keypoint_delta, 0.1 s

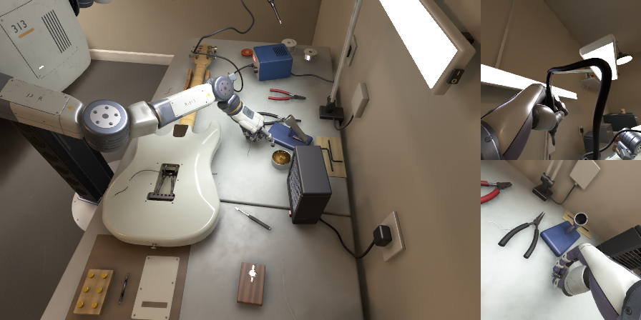R 38 696 640, -1 100 1, 98 1 -20, 9, tips 15 34 124, 25 57 126, 7 58 126, -14 124 114, -22 42 51. L 68 371 1006, -4 25 -97, -44 86 24, 0, tips 14 -50 121, 21 -49 124, 4 -49 123, -12 -59 120, -28 -46 108. Base. Camera 716, 0 79 61, 100 0 0

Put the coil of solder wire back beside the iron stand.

R500502500508500498492500502t501511496i498494498m500495498r500500500l500500500 L500500500t513468479i498522487m501508495r501508497l502501499 B500500500
